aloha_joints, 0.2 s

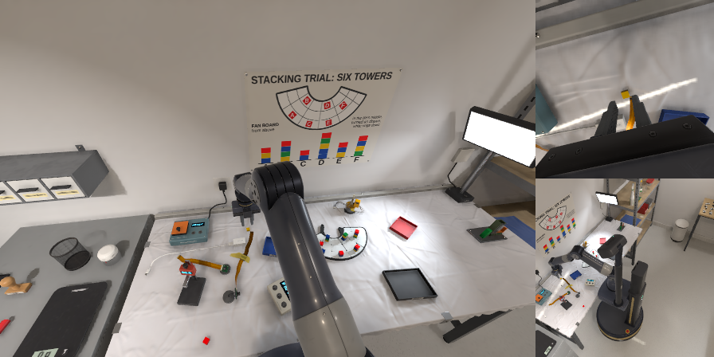R joints -14 62 59 1 59 10, 625 148 54, 1 1 -100, 8 -100 -1, 28. Torso joints 470. Base. Head -8 38. Camera 27 142 758, 78 -11 -62, -14 -99 0
[-0.252, 1.077, 1.023, 0.010, 1.032, 0.168, 0.25, 0.470, 0.000, 0.000, 0.000, -0.138, 0.662]

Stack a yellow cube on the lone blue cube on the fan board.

[-0.250, 1.105, 1.024, 0.009, 1.005, 0.156, 0.25, 0.470, 0.000, 0.000, 0.000, -0.138, 0.662]
